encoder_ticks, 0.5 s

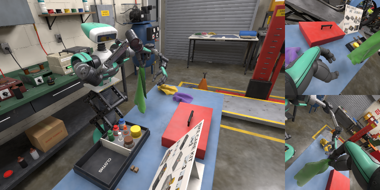R joints 98 26 -43 65 109 -107 -48, 521 -101 370, -2 13 -99, -17 98 13, 0, tips 15 41 125, 24 48 125, 7 50 126, -10 43 56, -22 42 51. L joints 99 61 -94 104 124 -40 34, 512 76 184, -34 -75 -56, -94 27 21, 34, tips 15 -22 124, 24 -72 125, 7 -71 125, -10 -41 65, -21 -39 59. Torso joints 228. Base. Camera 1036 -825 663, -51 70 -49, 82 57 -5
3158,2341,1561,2793,3287,835,1506,0,15,41,125,24,48,125,7,50,126,-10,43,56,-22,42,51,3170,2738,979,3226,3460,1597,2435,34,15,-22,124,24,-72,125,7,-71,125,-10,-41,65,-21,-39,59,228,0,0,2048

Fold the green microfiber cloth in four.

3192,2314,1545,2709,3277,823,1462,0,19,70,111,19,34,118,4,35,117,-10,43,55,-21,42,51,3173,2738,978,3230,3455,1598,2441,34,15,-22,124,24,-72,125,7,-72,125,-10,-41,65,-21,-39,59,227,0,0,2048
